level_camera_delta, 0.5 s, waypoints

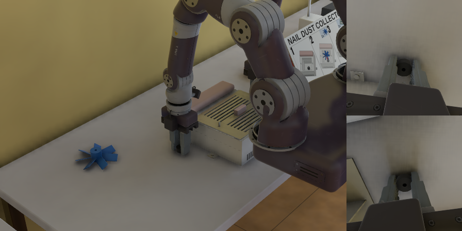R 239 907 1630, -1 100 1, -73 -1 68, 25. L -17 906 1355, -1 100 0, -73 -1 68, 26. Base. Camera 924, -2 51 86, 100 4 0

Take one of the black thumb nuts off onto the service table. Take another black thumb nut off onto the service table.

R499502501500499500523 L500503500500500500521 B500500500
